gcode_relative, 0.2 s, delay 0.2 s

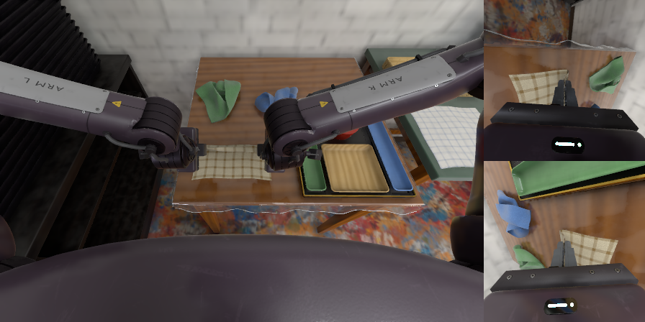R 446 -85 757, 58 0 -82, -82 1 -58, 3. L 448 139 757, 58 0 -81, 81 -1 58, 2. Base. Head 0 60. Camera 121 0 1249, 50 0 -87, 0 -100 0

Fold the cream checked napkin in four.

T1 G91 G1 X0.0 Y0.0 Z0.0 A0.0 B-0.2 C0.0 S3.7
T2 G91 G1 X-1.2 Y-0.1 Z0.1 A0.0 B0.0 C0.0 S3.5
